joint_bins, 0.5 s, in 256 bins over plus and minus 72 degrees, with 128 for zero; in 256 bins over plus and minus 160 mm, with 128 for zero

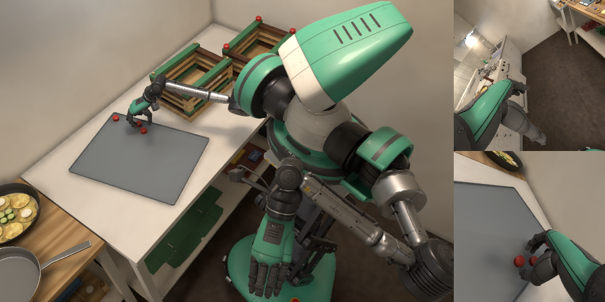R joints -19 28 59 89 43 -65 -18, 228 -692 54, 0 0 -100, 82 -57 0, 40, tips 15 19 124, 23 75 125, 6 74 125, -10 40 66, -22 39 60. L joints 107 53 -71 121 75 -115 87, 409 198 450, 0 1 -100, -87 -50 0, 96, tips 15 12 123, 21 -106 124, 4 -106 125, -13 -107 122, -28 -104 102. Torso joints 388. Base. Camera 674 420 1244, -40 -49 -77, -76 65 -3

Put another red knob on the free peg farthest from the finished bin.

130 126 125 121 128 135 124 107 128 128 128 128 128 128 128 128 128 128 128 128 128 128 128 128 128 128 128 128 128 128 255 128 128 128 128 128 128 128 128 128 128 128 128 128 128 128 128 128 128 128
